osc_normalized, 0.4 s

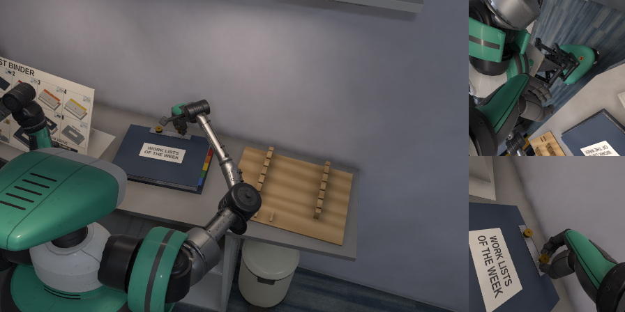R 653 -38 933, 4 4 -100, 75 66 5, 16, tips 14 29 124, 24 61 126, 6 60 125, -10 43 56, -22 42 51. L 300 167 1099, 38 -43 -82, 91 2 41, 12, tips 15 -33 124, 21 -60 125, 4 -60 125, -12 -61 122, -27 -63 109. Base. Camera -311 -416 2050, 62 12 -77, 24 -97 5

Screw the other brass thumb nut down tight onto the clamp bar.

[-0.005, 0.000, -0.030, 0.000, 0.000, 0.000, 0.97, 0.002, 0.004, -0.006, 0.000, 0.000, 0.000, 0.000, 0.000, 0.000, 0.000, 0.000, 0.000, 0.000, 0.000, 0.000, 0.000, 0.000, 0.000, 0.000, 0.000, 0.000, 0.76, 0.000, 0.000, 0.000, 0.000, 0.000, 0.000, 0.000, 0.000, 0.000, 0.000, 0.000, 0.000, 0.000, 0.000, 0.000, 0.000, 0.000, 0.000]
